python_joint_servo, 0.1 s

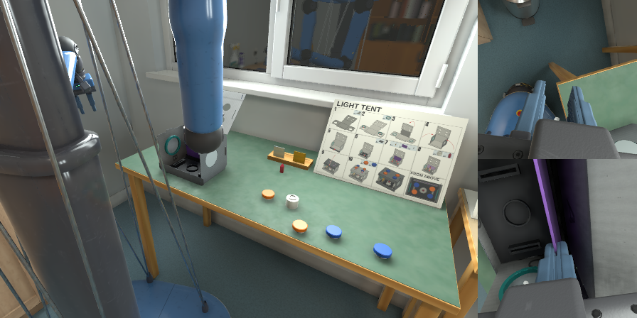R joints -20 3 104 -4 -103 -51, 451 -94 119, 10 -3 -99, 93 -34 10, 2. L joints 23 -6 134 0 -110 22, 391 347 230, 28 12 -95, 69 -71 12, 30. Torso joints 707. Base. Camera -435 -394 528, 87 17 -47, 20 -98 2
right.servo_j([-0.354, 0.057, 1.818, -0.066, -1.794, -0.883])
right.gripper.move(0.002)
left.servo_j([0.398, -0.113, 2.344, -0.001, -1.918, 0.391])
left.gripper.move(0.030)
torso.move(0.707)
base.move(0.000, 0.000, 0.000)

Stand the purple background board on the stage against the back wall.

right.servo_j([-0.325, 0.089, 1.769, -0.030, -1.811, -0.903])
right.gripper.move(0.000)
